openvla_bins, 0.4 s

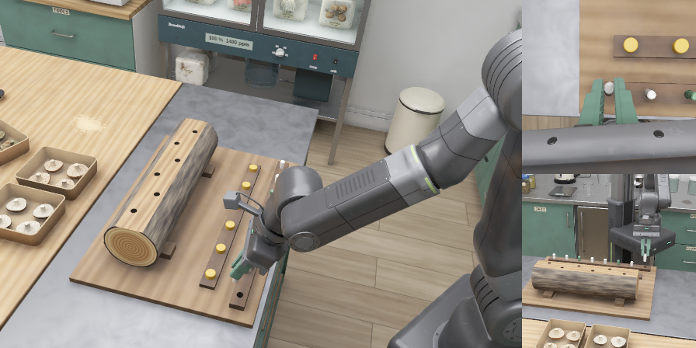R -43 178 933, -47 65 60, 12 -62 77, 11. Camera 838, 9 -77 -64

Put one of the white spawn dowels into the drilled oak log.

81 73 117 128 128 128 0
